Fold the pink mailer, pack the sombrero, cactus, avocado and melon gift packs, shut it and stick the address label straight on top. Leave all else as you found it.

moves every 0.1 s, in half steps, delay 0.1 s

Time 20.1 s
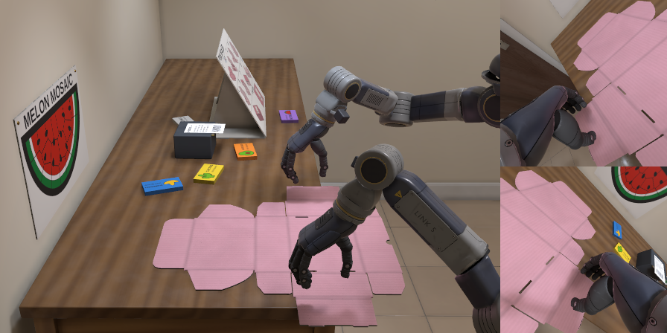C525 R540651564517598501402517493053t515513625i521580626m504581625r488581622l473583609e604628618 L539651462517599498598483490052t515487624i521420625m504420625r488419622l472417610e603641418

R490508502
hold
hold
hold
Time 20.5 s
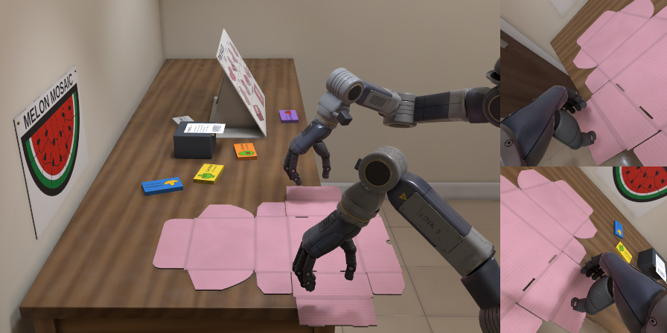C525 R537652564519598501402519493053t515513625i521580626m504581625r488581622l473583609e604628618 L536653462518598498598482490052t515487624i521420625m504420625r488419622l472417610e603641418

hold
hold
hold
hold
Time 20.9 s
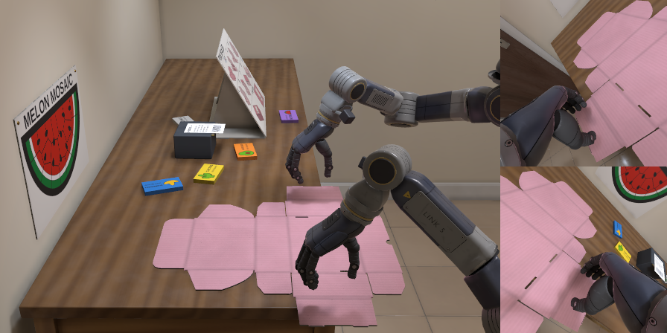C525 R538652564518598501402518493053t515513625i521580626m504581625r488581622l473583609e604628618 L537652462518598498598482490052t515487624i521420625m504420625r488419622l472417610e603641418

hold
R504464500 L502458500500502502500
R502430500 L498422500502504506500
R502418496 L488432502508510514500
